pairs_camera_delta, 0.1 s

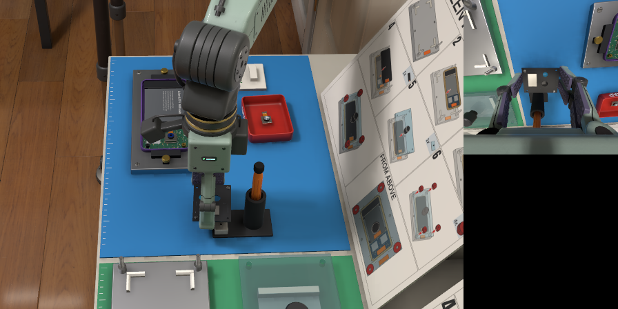R -33 58 1052, -5 69 72, 0 -72 69, 65. Camera 851, 5 -69 -72

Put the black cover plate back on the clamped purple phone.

position x=-23 y=-24 z=+14 rotation rx=-0.5 ry=+7.2 rz=+7.6 grip=-5
